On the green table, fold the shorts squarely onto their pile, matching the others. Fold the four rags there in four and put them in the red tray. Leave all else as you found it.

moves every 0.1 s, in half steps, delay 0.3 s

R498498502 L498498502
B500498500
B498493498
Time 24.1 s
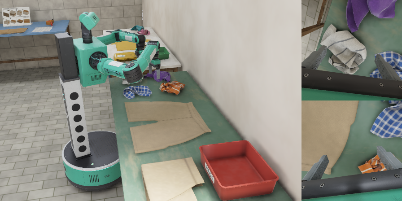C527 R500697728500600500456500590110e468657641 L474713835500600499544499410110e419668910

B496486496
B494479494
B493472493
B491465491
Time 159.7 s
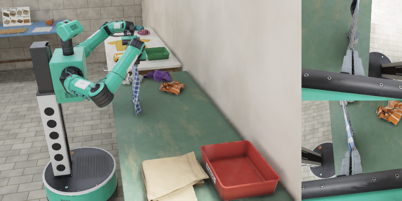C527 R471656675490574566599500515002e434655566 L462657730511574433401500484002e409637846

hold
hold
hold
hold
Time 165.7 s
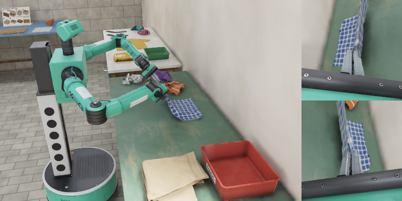C527 R515707662540556572573433511002e423677558 L506708717560556443427567488002e432662831

R439550489494504499500 L440552495506496501500
R439550487492506499500 L440552495508494501500
R437552487492506499500 L438554495508492501500
R439552489492506499500 L438554495508492501500
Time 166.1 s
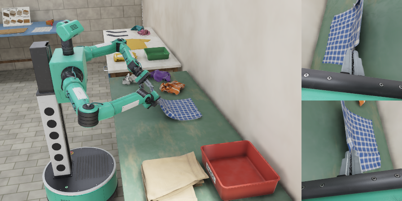C527 R503718660542557570573433511002e415677554 L494719715561558446427567488002e431672832

R439552489492508499500 L438554497510492501500
R439550489490508499500 L440552497510492501500
R445546490490506499500 L446546496508492501500e510534479
R453540490492506499500 L454540497508492501500
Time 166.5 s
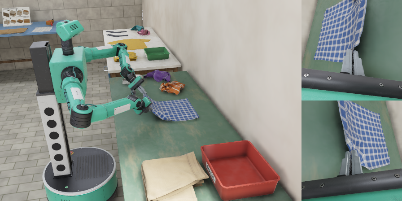C527 R491729658545560566573433511002e407676551 L481730713563561451427567488002e432682830

R465530492494506499500 L466532500
R475520493 L476522501504496500500
R486510496 L486512502
hold
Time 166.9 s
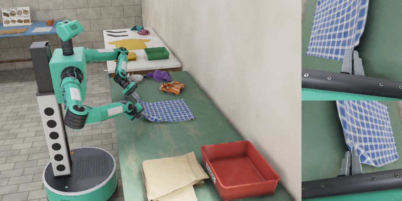C527 R480738656549563560573433511002e403676550 L471739711565563457427567488002e434688827

hold
hold
hold
hold
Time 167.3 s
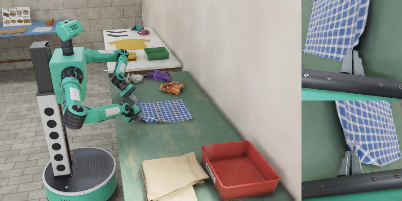C527 R478740656549564559573433511002e402676550 L469741711565564459426567488002e434690826

R498500498498502500510
R498498500498502500523
R496492498498500500500
R493488495498500500505
R489486491
R485482486
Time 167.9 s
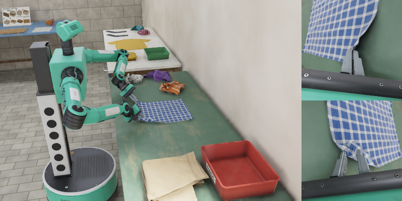C527 R478740655550564559573433511025e402676549 L469741711565564459426567488002e434690826

R484478482
R482476482
R487484488500502504500
R495492493497504508500 L498498502
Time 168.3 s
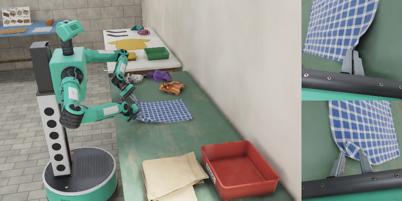C527 R476736653550564558573433512030e397673548 L469741711565564459426567488002e434690826

R501496494497506512500
R501494492494510517500
R499494492492514521500
R499492492491516525500
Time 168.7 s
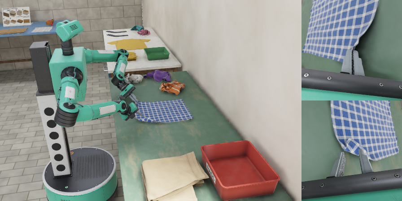C527 R474734650548567556576436511030e394671548 L469741711565564459426567488002e434690826

R499492492491516527500
R499492492491516527500
R499492494491516527500
R498492496491516527500
